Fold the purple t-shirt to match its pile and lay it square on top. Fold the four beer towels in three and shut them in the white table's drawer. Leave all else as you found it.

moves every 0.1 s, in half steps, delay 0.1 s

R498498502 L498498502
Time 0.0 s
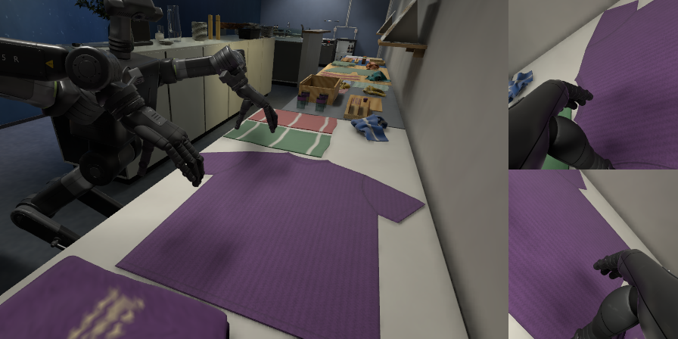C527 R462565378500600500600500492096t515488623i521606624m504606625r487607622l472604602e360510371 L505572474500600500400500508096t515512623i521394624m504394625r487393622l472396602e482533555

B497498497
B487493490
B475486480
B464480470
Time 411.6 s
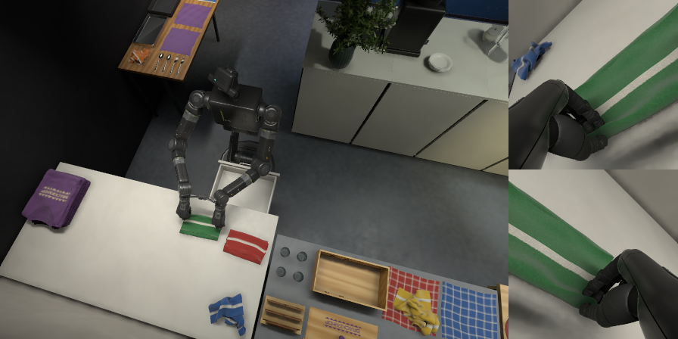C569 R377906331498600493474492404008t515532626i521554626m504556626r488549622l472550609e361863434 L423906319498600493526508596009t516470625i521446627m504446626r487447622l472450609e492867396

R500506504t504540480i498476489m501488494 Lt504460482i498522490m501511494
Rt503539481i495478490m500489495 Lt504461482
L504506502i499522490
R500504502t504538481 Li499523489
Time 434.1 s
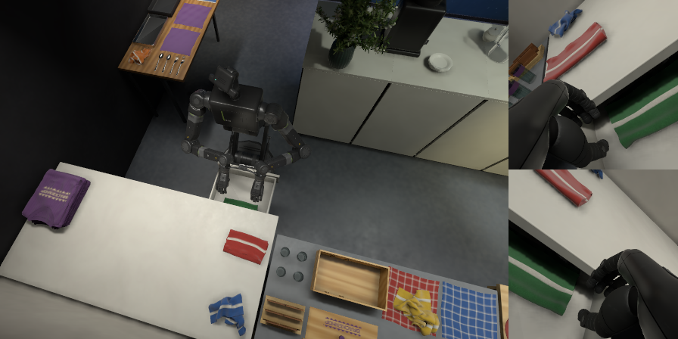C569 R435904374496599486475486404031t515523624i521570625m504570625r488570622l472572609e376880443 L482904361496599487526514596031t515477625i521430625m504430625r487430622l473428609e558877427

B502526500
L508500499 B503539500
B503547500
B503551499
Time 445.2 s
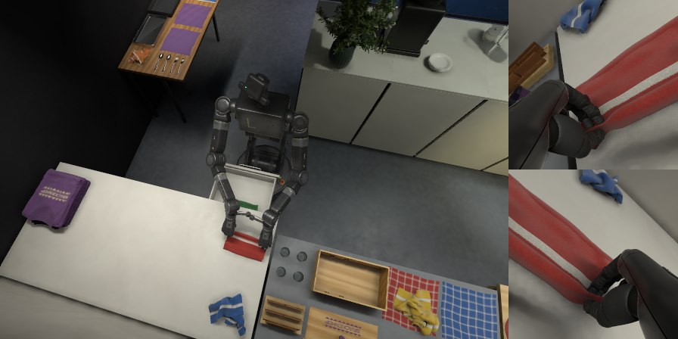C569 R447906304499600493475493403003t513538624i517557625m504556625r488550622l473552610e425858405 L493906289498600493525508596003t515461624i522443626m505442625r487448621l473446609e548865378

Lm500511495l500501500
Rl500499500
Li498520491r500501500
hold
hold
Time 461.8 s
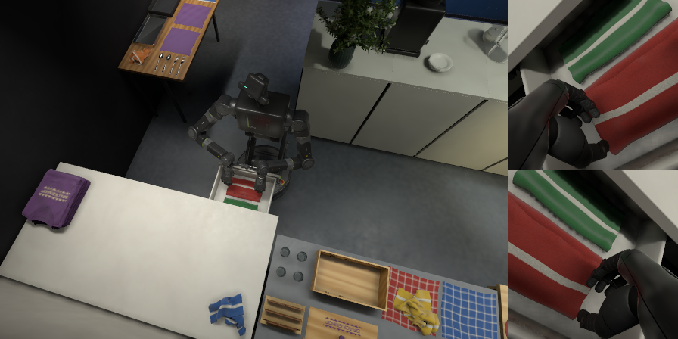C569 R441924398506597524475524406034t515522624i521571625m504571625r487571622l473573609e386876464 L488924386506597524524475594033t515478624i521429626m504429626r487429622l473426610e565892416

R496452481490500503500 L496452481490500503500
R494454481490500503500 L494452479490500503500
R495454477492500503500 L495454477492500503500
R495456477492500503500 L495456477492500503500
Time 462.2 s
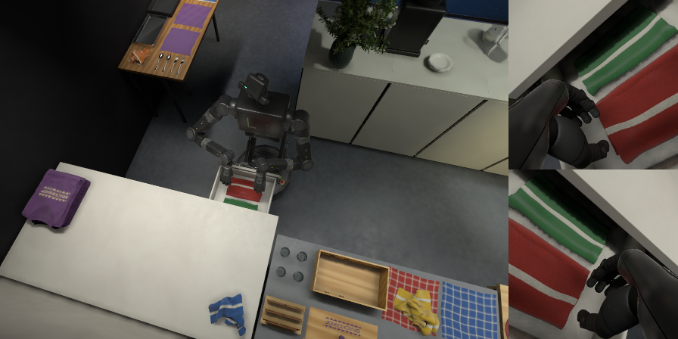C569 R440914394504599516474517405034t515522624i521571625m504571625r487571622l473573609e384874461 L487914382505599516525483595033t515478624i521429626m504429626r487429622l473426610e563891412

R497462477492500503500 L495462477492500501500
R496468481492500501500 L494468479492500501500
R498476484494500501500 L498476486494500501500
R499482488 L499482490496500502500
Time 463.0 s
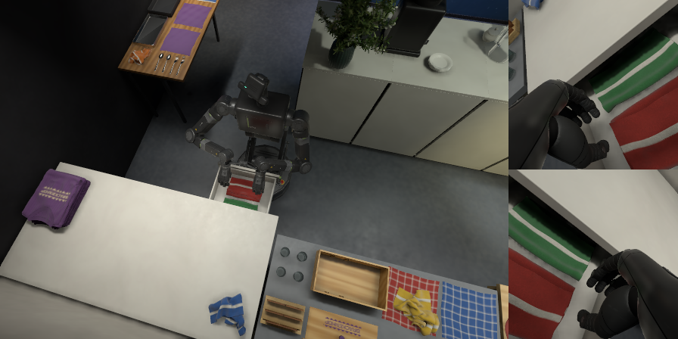C569 R439904388502600509474509404034t515522624i521571625m504571625r487571622l473573609e384872456 L485904376503600509525491596033t515478624i521429626m504429626r487429622l473426610e560889407

R499480490498498502500t500496500 L508478487498500502500t500504500i500496500m500496500r500496500l499496500
R498466484496498502500 L510464479
R497456477496498500500 L513456471496500502500
R495444471494496501500 L516446464494502501500
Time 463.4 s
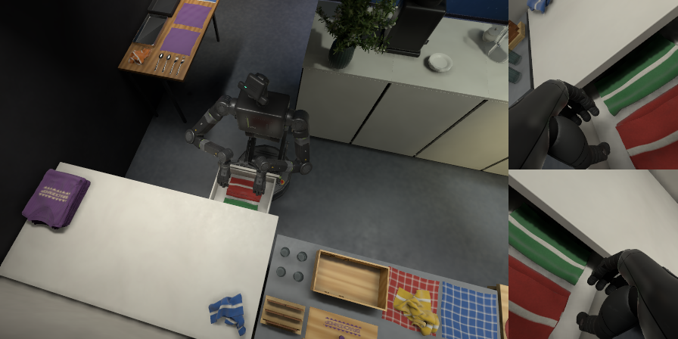C569 R438899386501600507475507403041t515519624i521575625m504575625r487575622l473577609e384871454 L487899373502600507526492596040t515481624i521425626m504425626r487425622l472423610e560888405

R494436467494494501500e492476461 L519436458494502501500e503474458
R492432463494494501500 L519432456494500501500
R492434461494494501500 L519432454494500501500
R493434459494494501500 L518432452494500501500
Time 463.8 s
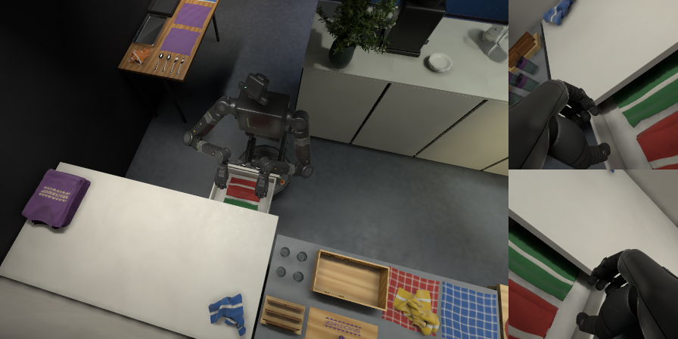C569 R437886378500600502479502402041t515519624i521575625m504575625r487575622l473577609e383867447 L490886364501600503526497596041t515481624i521425626m504425626r487425622l472422610e560883398

R493432457494494501500 L518432450494500503500
R493434457492494501500 L516434449494500503500
R493434455492492501500 L516436449492500501500
R493434455492492501500 L514436449492500501500
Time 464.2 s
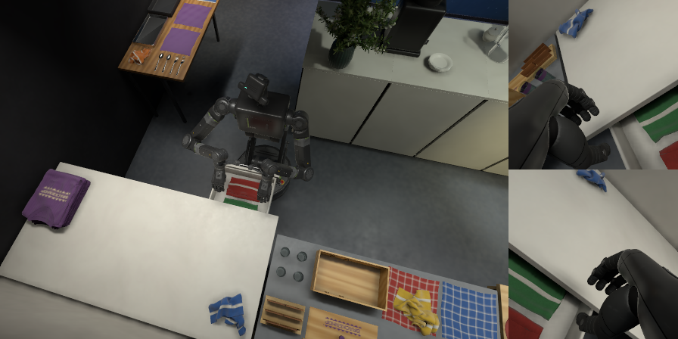C569 R435872369500600497483497401041t515519624i521575625m504575625r487575622l473577609e383862438 L493872353499600498526502596041t515481624i521425626m504425626r487425622l472422610e559877390

R493436455494492501500 L512438447494500501500
R495444459494492501500 L511444453494500501500
R496454465494494501500 L509454461494500501500
R497466473496496502500 L507466473496500502500
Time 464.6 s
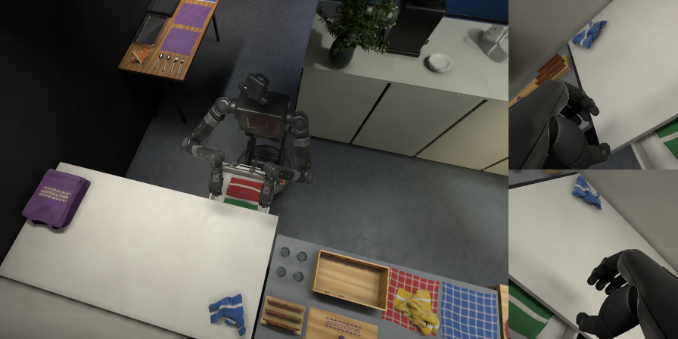C569 R434860359499600493489493401041t515519624i521575625m504575625r487575622l473577609e384856430 L496860342499600494526507596041t515481624i521425626m504425626r487425622l472422610e558869382

R498474482496496502500 L506474481
R501484492 L503486490498500502500
hold
hold
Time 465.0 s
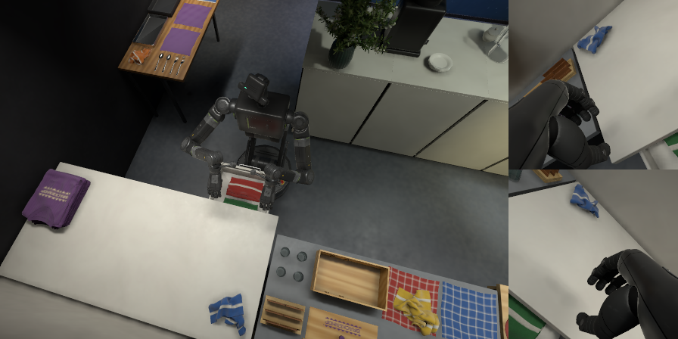C569 R433856356499600491491491401041t515519624i521575625m504575625r487575622l473577609e385853427 L496856338497600492526508596041t515481624i521425626m504425626r487425622l472422610e557866380

L502498502
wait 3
L502496504
R500498504
hold
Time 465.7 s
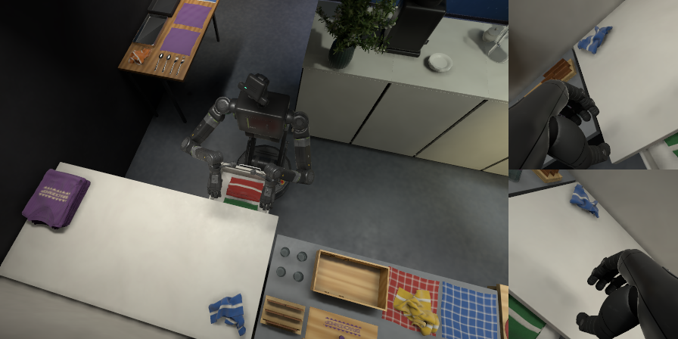C569 R433856356499600491491491401041t515519624i521575625m504575625r487575622l473577609e385853427 L497856338497600492526509596041t515481624i521425626m504425626r487425622l472422610e558866380

hold
hold
B500502500
B500508500
R504498500 B500516500
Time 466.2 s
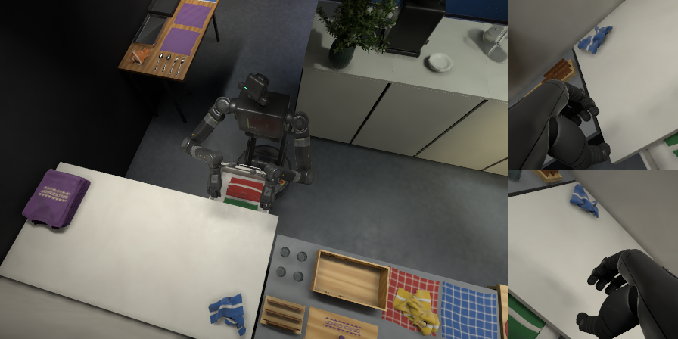C569 R433856356499600491491491401041t515519624i521575625m504575625r487575622l473577609e385853427 L497856338498600492526509596041t515481624i521425626m504425626r487425622l472422610e558866380

R508496499500500500500 B500525500
R510496499 B500534500
B500542500
B500548500
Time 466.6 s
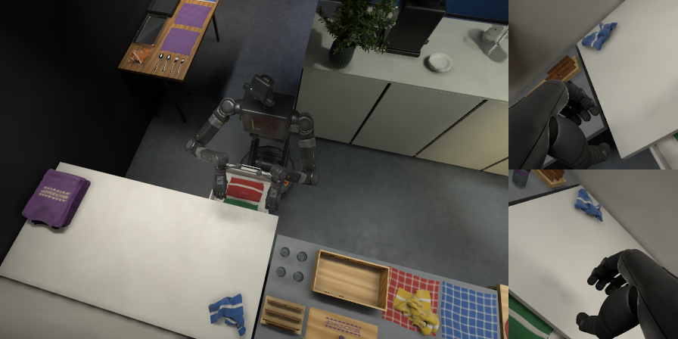C569 R443856353499600491491491401041t515519624i521575625m504575625r487575622l473577609e395853424 L506856336498600492526509596041t515481624i521425626m504425626r487425622l472422610e568866377

B500553501
B500557501
B500562500
B500565500
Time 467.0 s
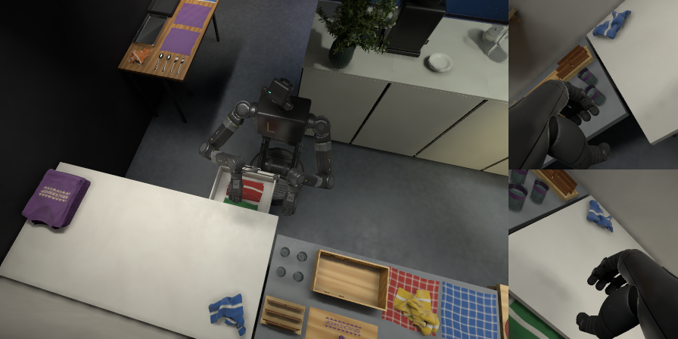C569 R465856347499600491491491401041t515519624i521575625m504575625r487575622l473577609e417853418 L529856330498600492526509596041t515481624i521425626m504425626r487425622l472422610e590866371

L504498500 B500566500
B500565500
B500565500
B500562500
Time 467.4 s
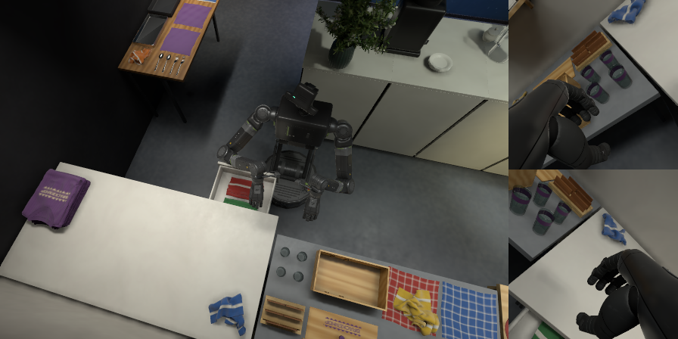C569 R494856339499600491491491401041t515519624i521575625m504575625r487575622l473577609e445853411 L558856322497600492526509596041t515481624i521425626m504425626r487425622l472422610e618866363

B500559501
B500555501
B500551500
B500544500
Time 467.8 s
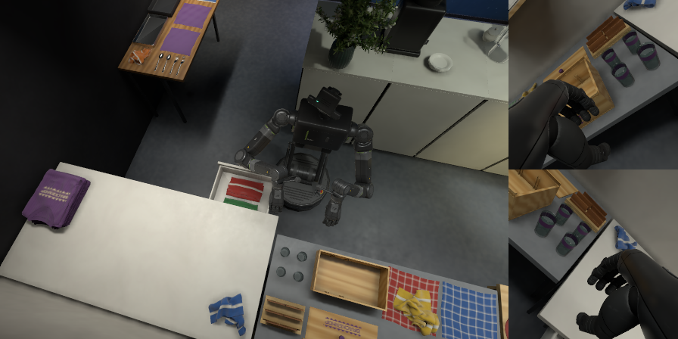C569 R520856332499600491492491401041t515519624i521575625m504575625r487575622l473577609e471853404 L583856315497600492526509596041t515481624i521425626m504425626r487425622l472422610e644866356

B500536500
B500529500
B500521500
B500512500
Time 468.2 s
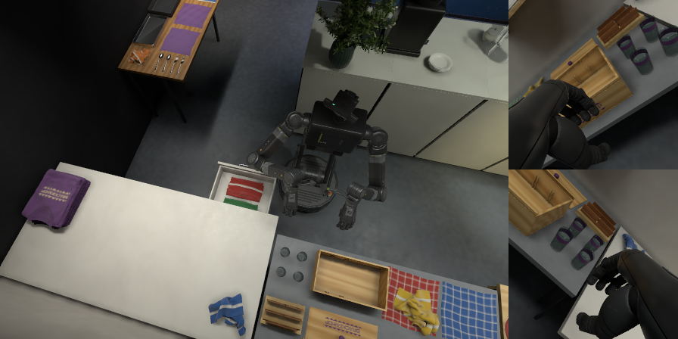C569 R536856328499600491491491401041t515519624i521575625m504575625r487575622l473577609e487853399 L600856310497600492526509596041t515481624i521425626m504425626r487425622l472422610e660866352

B500505500
B501504500
B503509500
B506516500
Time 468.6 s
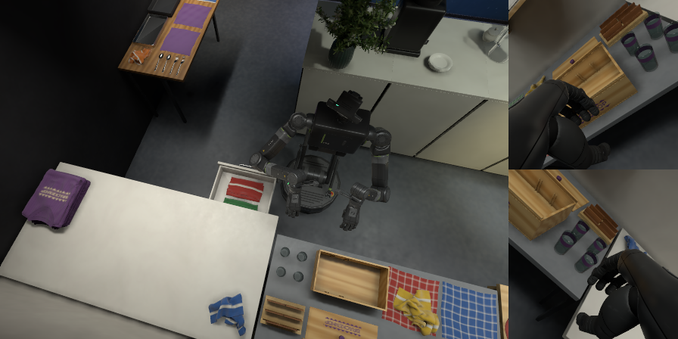C569 R539856327499600491491491401041t515519624i521575625m504575625r487575622l473577609e491853398 L602856310497600492526509596041t515481624i521425626m504425626r487425622l472422610e663866351

B508523500
B510529500
B512534500
R500498502 B514539500
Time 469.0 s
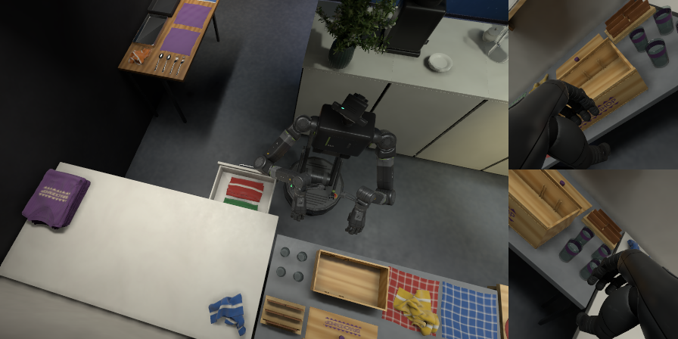C569 R548856321499600491492491401041t515519624i521575625m504575625r487575622l473577609e499853392 L611856304498600492526509596041t515481624i521425626m504425626r487425622l472422610e672866345

B516543500
B517547500
B519553501
B520556501
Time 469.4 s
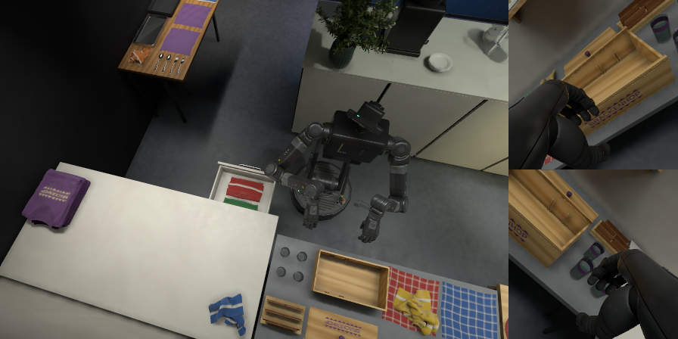C569 R564856310499600491492491401041t515519624i521575625m504575625r487575622l473577609e516853381 L627856292498600492526509596041t515481624i521425626m504425626r487425622l472422610e688866334

B521559500
B522563500
B523565500
B523566500
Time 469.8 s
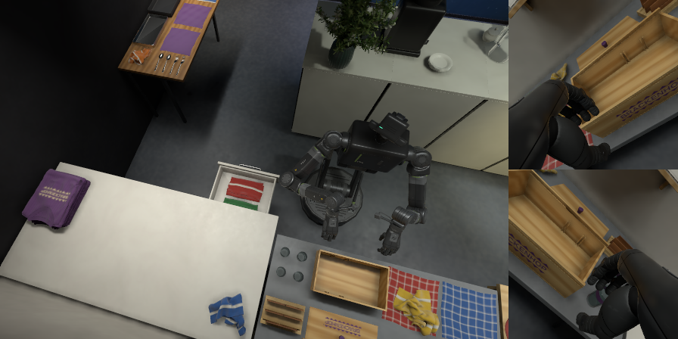C569 R587856294499600491492491401041t515519624i521575625m504575625r487575622l473577609e539853365 L650856277498600492526509596041t515481624i521425626m504425626r487425622l472422610e711866318

B524568500
B524568500
B524568500
B524567500
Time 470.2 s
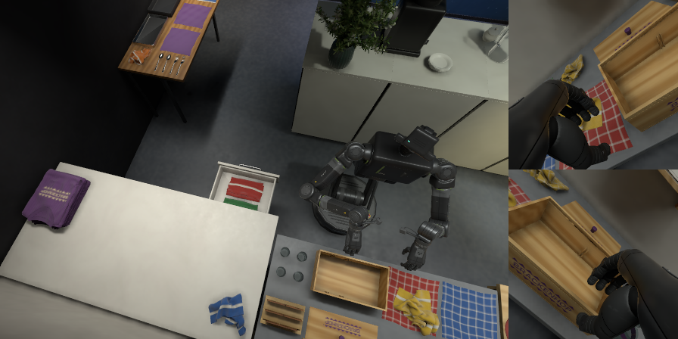C569 R613856276499600491492491401041t515519624i521575625m504575625r487575622l473577609e564853347 L677856259497600492526509596041t515481624i521425626m504425626r487425622l472422610e737866300

B523565500
B523564501
B522562501
B521558500
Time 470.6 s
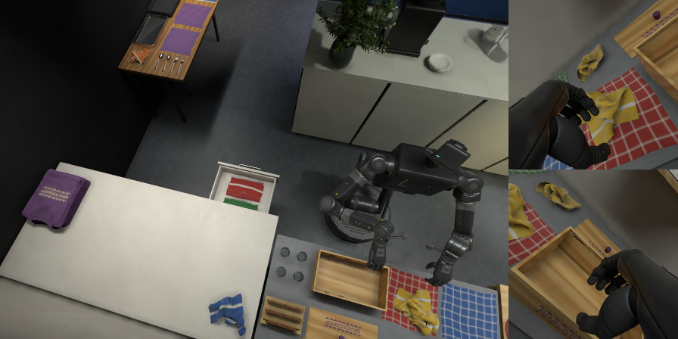C569 R639856258499600491492491401041t515519624i521575625m504575625r487575622l473577609e590853329 L702856241497600492526509596041t515481624i521425626m504425626r487425622l472422610e763866282

B519554500
B518551500
B517547500
B515542500
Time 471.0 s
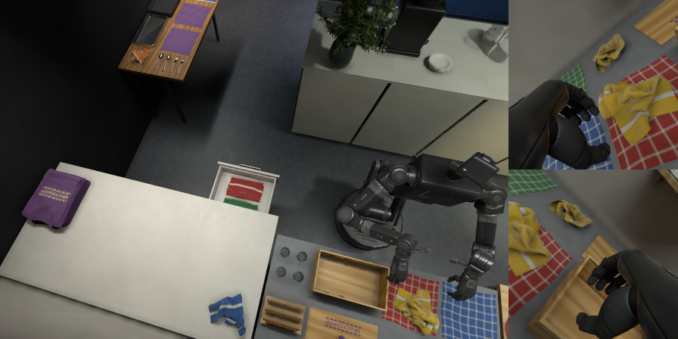C569 R661856243499600491492491401041t515519624i521575625m504575625r487575622l473577609e612853315 L724856226497600492526509596041t515481624i521425626m504425626r487425622l472422610e784866268

B513537500
B511533500
B509526500
B507520500
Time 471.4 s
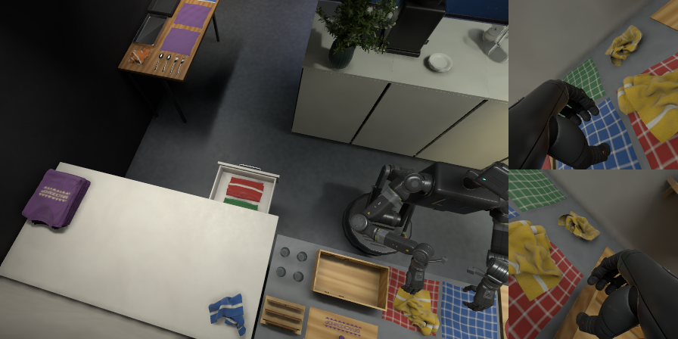C569 R676856233499600491492491401041t515519624i521575625m504575625r487575622l473577609e626853304 L739856216497600492526509596041t515481624i521425626m504425626r487425622l472422610e799866258

B505514500
B503508500
hold
hold
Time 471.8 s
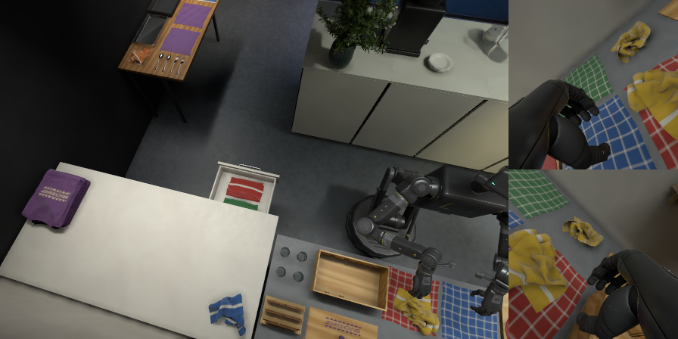C569 R681856229499600491492491401041t515519624i521575625m504575625r487575622l473577609e632853300 L745856212497600492526509596041t515481624i521425626m504425626r487425622l472422610e805866254

R498498504t500502500i500499500m500499500r500498500l500498500 L494506503t500497500i500503500m500503500r500503500
Rt500505500i500496500m500496500r500495500l500495500 L492516503500498500500t500495499m500502499r500505500l500505500
R498498502500502500500 L487526505502496500500t501485498i500508499m501504499
R498500504502504500500t500501500i500500501m500501500 L481534504502496498500t500499500i500502500m500501500l500502499
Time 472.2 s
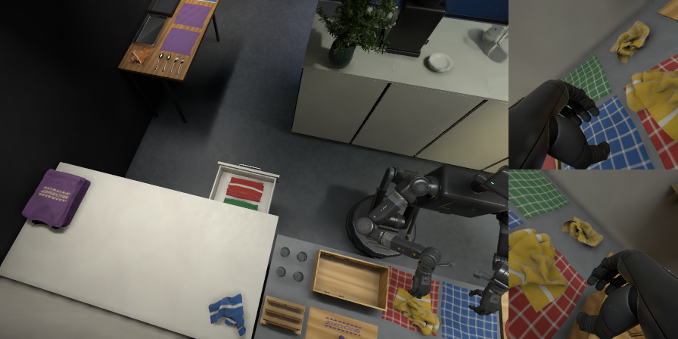C569 R681856229499600491492491401038t515520624i521573625m504574625r487573622l473575609e632853300 L743858212498600492525509596037t515479624i521427626m504427625r487427622l472423610e805867254

R495500506t500508499i500496500m500499500 L473542507502496498500t500492499i500506499m500504500l500501500
R493500507502502500500t500501500i500498500m500498500 L469550508502494500500t499505501i500499500m500501500l500501500
R491500507502504498500t500505499i500495499 L465552508502494500500m500501500
R493500507t500497501i500501500 L463550506502494498500
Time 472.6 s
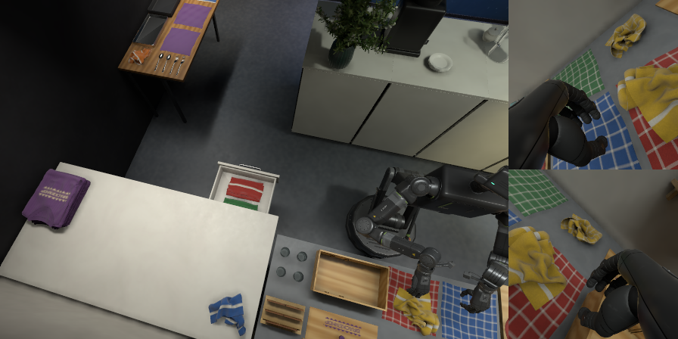C569 R680856230499600492490492401029t515526624i521569625m504572625r487570622l473572609e632853301 L738867213499600494522506597025t516472623i521433625m504430625r487430622l472427609e802871257

R493500507502504500500i500501500 L461550508502492498500
R493498507 L457548509502492500500
R493498507502504500500 L453546509504492500500e480500500
R493500507 L453546509504494500500e490484485
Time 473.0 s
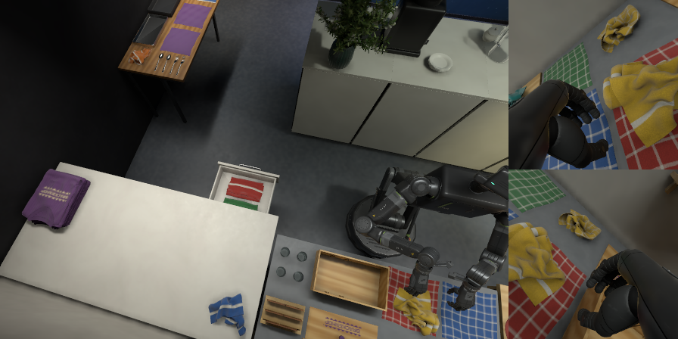C569 R678857231499600494487493401031t515524625i521570625m504570625r487570622l473572609e631853302 L730878214500600496517504598031t515476624i521430625m504430625r487430622l472428609e796875260

R493502505 L459546505502494500500e494484485
R493502505500502500500 L465548506e486498498
R495500507500504500500 L475544505500498500500
R495500507500504500500 L485540504
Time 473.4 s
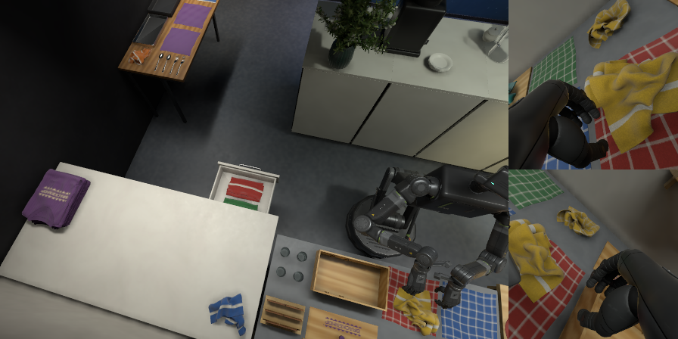C569 R676858232499600494485494401032t515523625i521570625m504570625r487570622l473572609e630853303 L721888215500600498513502599031t515476624i521430625m504430625r487430622l472428609e794873258

R497500506500504500500 L492530501
R498500504 L496524502
hold
hold
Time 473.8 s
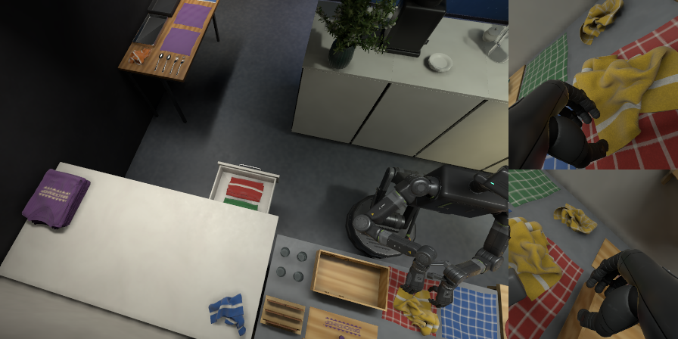C569 R675858233500600494483494402032t515523625i521570625m504570625r487570622l473572609e629854304 L718895216500600498513502599031t515476624i521430625m504430625r487430622l472428609e793875261

L504498500
hold
hold
hold
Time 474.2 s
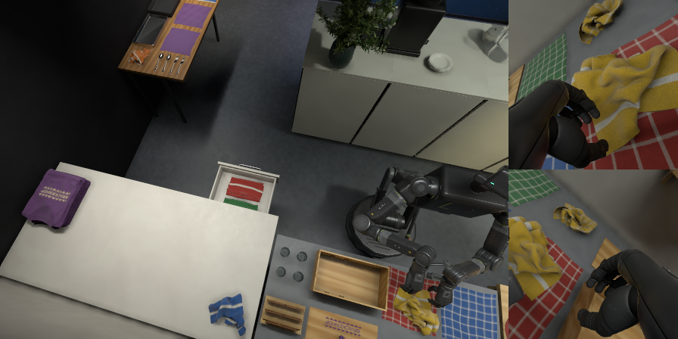C569 R675858233500600494483494402032t515523625i521570625m504570625r487570622l473572609e629854304 L718896216500600498513502599031t515476624i521430625m504430625r487430622l472428609e793875261

hold
R504498500
hold
R504496500
hold
L502496500
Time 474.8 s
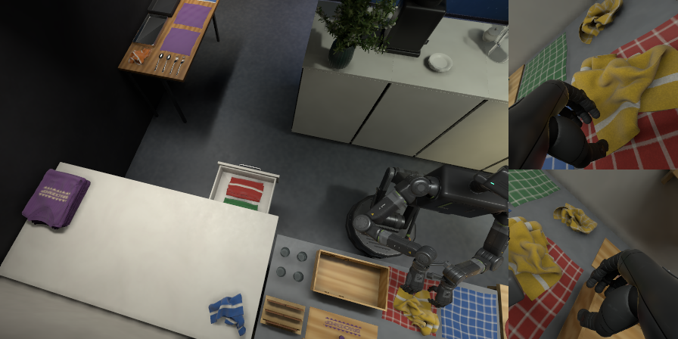C569 R675858233499600494483494402032t515523625i521570625m504570625r487570622l473572609e630854304 L718896216500600498513502599031t515476624i521430625m504430625r487430622l472428609e793875261

hold
L502500498
L502508496
L505516494500498502500
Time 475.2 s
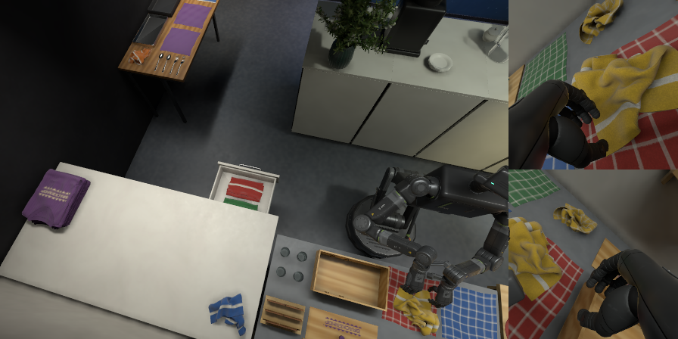C569 R675858233500600494483494402032t515523625i521570625m504570625r487570622l473572609e630854304 L718896215500600498513502599031t515476624i521430625m504430625r487430622l472428609e793875261

L505524494
L503530494
L502532496
L502526498
